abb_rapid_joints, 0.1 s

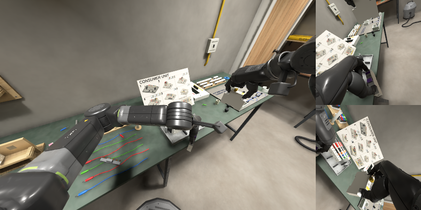R joints 76 46 -35 111 68 -98 -9, 487 -238 336, 32 -28 -91, 65 76 0, 25, tips 14 20 124, 15 75 125, 6 45 63, -10 43 56, -22 42 51. L joints 75 13 -74 117 47 -89 79, 378 -98 171, -7 -20 -98, -94 35 0, 27, tips 14 -16 124, 15 -71 125, 7 -45 62, -10 -43 56, -22 -42 51. Torso joints 322. Base. Head 10 39. Camera 86 15 573, 75 13 -65, 17 -99 0
T_ROB_R: MoveAbsJ [75.9,46.2,-34.9,110.9,68.2,-98.3,-9.1], vmax, fine, tool0;
T_ROB_R: g_MoveTo 24.6;
T_ROB_R: Set_thumb [14.3,20.3,124.2];
T_ROB_R: Set_index [14.6,74.8,124.9];
T_ROB_R: Set_middle [6.5,45.0,62.8];
T_ROB_R: Set_ring [-10.3,42.7,55.6];
T_ROB_R: Set_little [-22.1,41.9,50.9];
T_ROB_L: MoveAbsJ [75.3,13.1,-74.0,116.7,46.8,-88.5,78.9], vmax, fine, tool0;
T_ROB_L: g_MoveTo 26.8;
T_ROB_L: Set_thumb [14.1,-16.1,124.5];
T_ROB_L: Set_index [14.7,-70.6,125.3];
T_ROB_L: Set_middle [6.6,-45.1,62.4];
T_ROB_L: Set_ring [-10.1,-43.2,56.2];
T_ROB_L: Set_little [-22.0,-42.1,51.1];
Set_torso [322.4];
Set_base [0.0,0.0,0.0];
Set_head [9.7,39.0];

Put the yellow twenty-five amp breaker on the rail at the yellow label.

T_ROB_R: MoveAbsJ [75.8,46.1,-34.9,110.5,68.1,-98.1,-9.4], vmax, fine, tool0;
T_ROB_R: g_MoveTo 9.4;
T_ROB_R: Set_thumb [15.0,36.2,121.1];
T_ROB_R: Set_index [16.4,59.3,122.0];
T_ROB_R: Set_middle [6.5,45.0,62.7];
T_ROB_R: Set_ring [-10.6,42.2,55.8];
T_ROB_R: Set_little [-21.7,42.0,51.1];
T_ROB_L: MoveAbsJ [75.4,13.0,-74.0,116.2,47.0,-88.5,78.5], vmax, fine, tool0;
T_ROB_L: g_MoveTo 11.4;
T_ROB_L: Set_thumb [15.9,-32.6,121.7];
T_ROB_L: Set_index [16.9,-54.7,121.4];
T_ROB_L: Set_middle [6.6,-45.2,62.3];
T_ROB_L: Set_ring [-10.2,-43.4,56.1];
T_ROB_L: Set_little [-21.4,-41.7,51.0];
Set_base [3.5,-17.0,2.2];
Set_head [9.6,38.9];
